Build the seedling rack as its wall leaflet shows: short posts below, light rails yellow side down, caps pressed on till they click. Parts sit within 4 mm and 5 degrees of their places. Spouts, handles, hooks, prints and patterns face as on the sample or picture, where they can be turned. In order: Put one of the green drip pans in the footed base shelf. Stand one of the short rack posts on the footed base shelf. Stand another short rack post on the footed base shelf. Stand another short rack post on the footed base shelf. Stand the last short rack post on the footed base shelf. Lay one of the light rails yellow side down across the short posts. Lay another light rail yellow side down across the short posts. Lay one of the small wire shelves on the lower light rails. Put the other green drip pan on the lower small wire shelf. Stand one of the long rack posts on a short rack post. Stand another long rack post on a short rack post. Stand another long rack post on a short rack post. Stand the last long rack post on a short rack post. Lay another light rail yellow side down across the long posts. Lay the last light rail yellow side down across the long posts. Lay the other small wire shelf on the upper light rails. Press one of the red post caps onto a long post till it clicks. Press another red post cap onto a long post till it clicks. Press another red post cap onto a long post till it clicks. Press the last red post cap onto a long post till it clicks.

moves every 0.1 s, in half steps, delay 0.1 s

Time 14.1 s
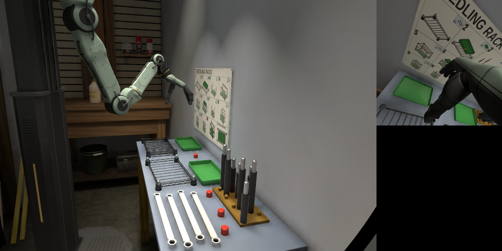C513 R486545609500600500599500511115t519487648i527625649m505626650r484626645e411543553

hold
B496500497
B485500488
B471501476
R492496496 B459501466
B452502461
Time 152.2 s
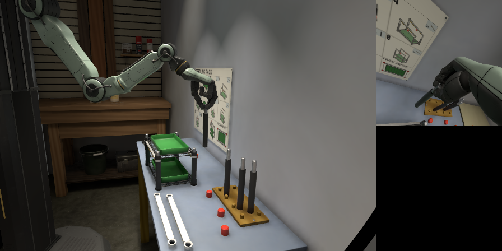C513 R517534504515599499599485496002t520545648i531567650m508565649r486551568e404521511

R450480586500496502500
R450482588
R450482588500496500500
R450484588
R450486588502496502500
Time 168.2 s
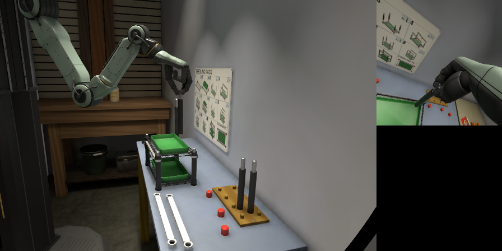C513 R492518498514599500599486502002t520545648i530565650m507568650r486552567e394526508

R494458504500496500500
R488464511500490500500
R475478521500484500500
R460494534500480502500
R446506547500478502500
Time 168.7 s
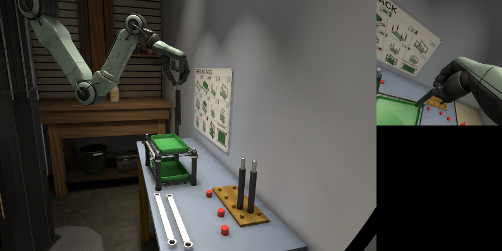C513 R488510501515599501598485510002t520545648i530565650m507568649r486552567e398523507

R437518557500476500500
R431528563502474500500
R429532563502474502500
R429534561500476502500
R429536561500476502500t497512495
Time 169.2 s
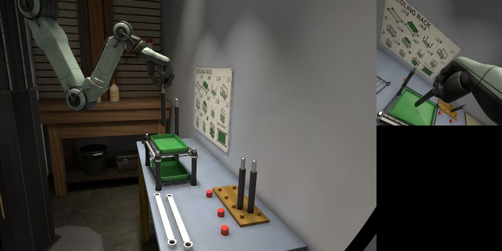C513 R472515515514599504594485530002t520545648i530565650m507568649r486552567e386531512

R433534561502476502500
R440528555502480502500
R452522542500484502500
R465518530500488502500
R481510517502492502500
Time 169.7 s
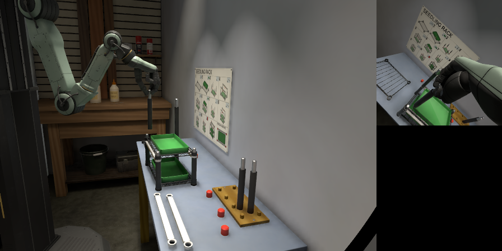C513 R454524531512599506586486549002t519544648i530564649m507567649r486552567e370536517

hold
hold
R500500500
hold
hold
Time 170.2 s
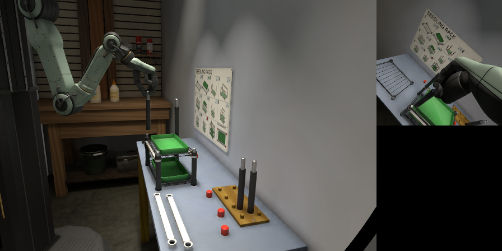C513 R453525533512599507585486551002t519544648i530564649m507567649r486552567e368537518

hold
hold
R492510504500500498500
R482522509502500496500
R482526509
R488522507502500498500
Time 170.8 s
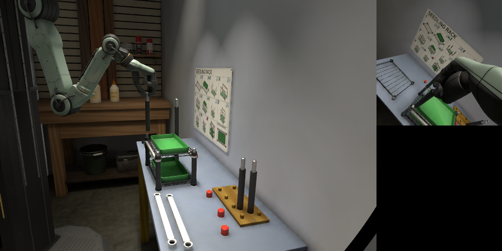C513 R451527534513599508585485551002t519544648i530564649m507567649r486552567e363538519

R494520504
R498520500
R500520498
R500518500
R500520500
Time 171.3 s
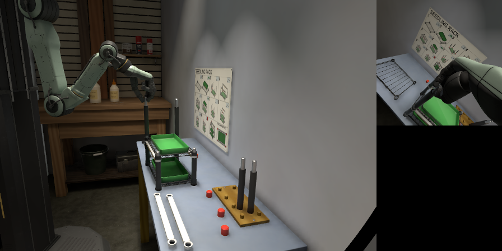C513 R450533535514599509585484551002t519545648i530564649m507567649r486552567e356539520

R500522500
hold
hold
Rt498511497i499496498m500490495
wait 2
R500504500t499506498i500498500m500495498
R500500500500500500500t500500499i500500501m500500501
Ri500501500m500501500
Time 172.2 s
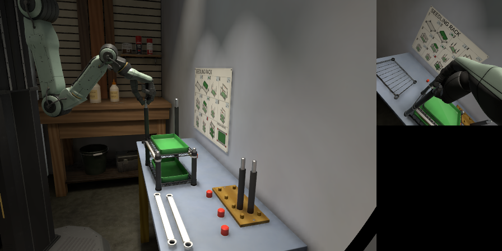C513 R450535535514599509585484551003t519544648i531564649m507568649r486552567e354539520

Rt500500499
R498500500t500499500i500501499m500501499
R498498498i500502500m500501500
Rt500498500i500503500m500502500
R500496498
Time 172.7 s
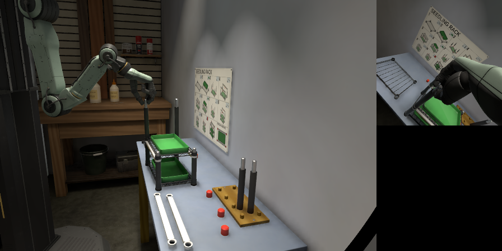C513 R449535535514599509585484551007t519542648i531567649m507570649r486552567e354539520

Ri499502500
Rt500501500i499500500
Ri500499500
hold
R498498500t500499500i500501500m500502500
R498486500t500494500i500509500m500506500r500498505
R500470500t500492501i500510500m500507500r500498506
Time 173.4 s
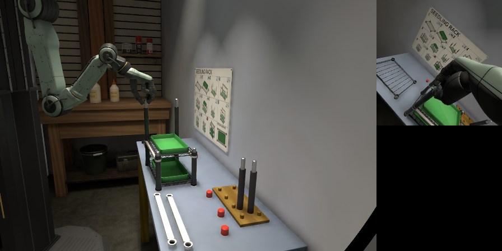C513 R449535534514599509585484551009t519542647i530568649m507572649r486552567e354539520

R502454496500502500500r500499506
R504444490i500503501r500499507
R507452478500504500500r500499506
R510466465500504500500t500499500m501500500r500499505
R514482447500506500500
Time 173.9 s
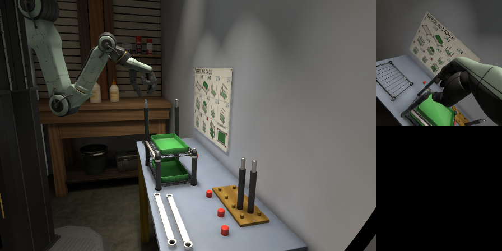C513 R450523532515599508585483549025t519534648i530578650m507579649r487549577e364538518

R519496431500508500500
R524512419500508500500
R526522411500508498500
R526530409500510498500
R526534411500510498500
